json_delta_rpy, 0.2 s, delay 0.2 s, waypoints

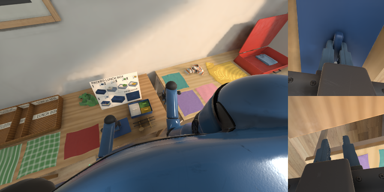R 407 -341 906, 0 0 -100, 100 -9 0, 27. L 365 125 785, 0 0 -100, -100 -2 0, 13. Base. Camera 94 -24 1661, 49 -18 -85, -35 -94 0

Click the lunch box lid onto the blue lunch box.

{"right": {"position": {"x": -0.6, "y": 0.7, "z": 0.2}, "rotation": {"roll": 0.2, "pitch": -0.3, "yaw": -0.2}}, "left": {"position": {"x": 6.2, "y": -7.0, "z": 47.5}, "rotation": {"roll": 0.1, "pitch": 0.2, "yaw": -0.4}, "grip": 0.00}, "base": {"forward": -0.1, "left": 0.0, "turn_left": 0.0}}
